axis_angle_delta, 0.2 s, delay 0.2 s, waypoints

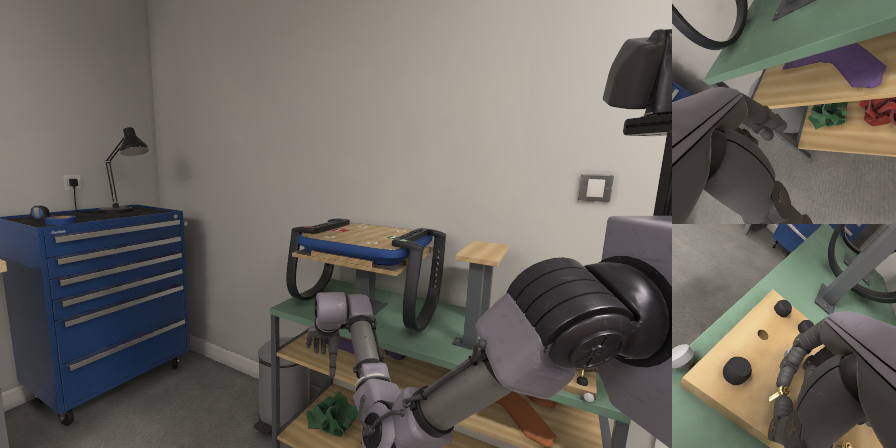R 467 -231 729, 0 -1 -100, 62 79 0, 0, tips 15 34 108, 22 55 110, 5 43 69, -11 41 61, -27 38 55. L 592 425 726, 0 0 -100, -100 0 0, 96, tips 15 12 123, 26 -105 124, 5 -106 125, -16 -106 122, -40 -102 103. Base. Camera -322 545 1263, 98 -14 -17, -14 -99 2

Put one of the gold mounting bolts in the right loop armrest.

right position: 0.0 0.0 2.7; rotation: 0.02 0.03 1.00 0.9; gripper: 0.1; thumb: 0.1 0.3 -0.1; index: 0.0 -0.3 -0.1; middle: 0.0 0.0 0.0; ring: 0.0 0.0 0.0; little: 0.0 0.0 0.0
left position: 0.0 0.0 0.1
base: 0.0 0.0 0.0
